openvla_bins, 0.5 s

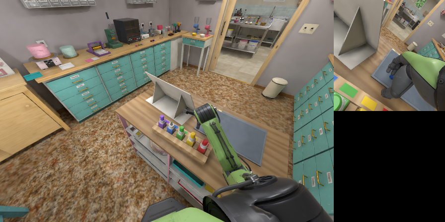R 198 77 663, 0 70 72, 54 -60 59, 47, tips 15 16 124, 24 77 126, 6 78 125, -10 40 66. Base. Head -17 46. Camera 666, 0 -70 -72

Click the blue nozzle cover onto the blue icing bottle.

193 135 180 128 175 177 98 128 130 128 128 126 127 128 126 128 128 128 128 128 128 128 128 128
